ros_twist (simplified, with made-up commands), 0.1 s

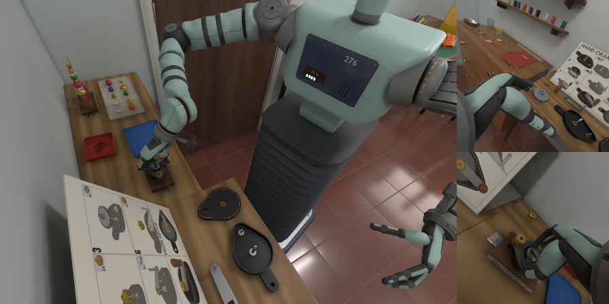R 523 -227 41, 0 0 -100, 96 -27 0, 13, tips 14 21 90, 15 56 91, 5 38 53. L 340 323 154, 54 -71 -45, -72 -67 19, 81, tips 13 10 103, 18 -89 104, 3 -89 105. Base. Camera 682 184 601, -50 -42 -76, -71 70 8

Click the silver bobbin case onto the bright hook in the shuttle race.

right_twist: {linear: {x: -0.003, y: 0.001, z: 0.004}, angular: {x: 0.00, y: 0.00, z: 0.00}}
right_gripper: {position: 0.028}
right_thumb: {thumb_x: -0.002, thumb_y: -0.048, thumb_z: 0.008}
right_index: {index_x: -0.009, index_y: 0.051, index_z: -0.003}
right_middle: {middle_x: 0.000, middle_y: 0.000, middle_z: 0.030}
left_twist: {linear: {x: -0.003, y: 0.001, z: 0.002}, angular: {x: 0.00, y: 0.00, z: 0.00}}
left_gripper: {position: 0.081}
left_thumb: {thumb_x: 0.000, thumb_y: 0.000, thumb_z: 0.000}
left_index: {index_x: 0.000, index_y: 0.000, index_z: 0.000}
left_middle: {middle_x: 0.000, middle_y: 0.000, middle_z: 0.000}
cmd_vel: {linear: {x: 0.000, y: 0.000}, angular: {z: 0.00}}
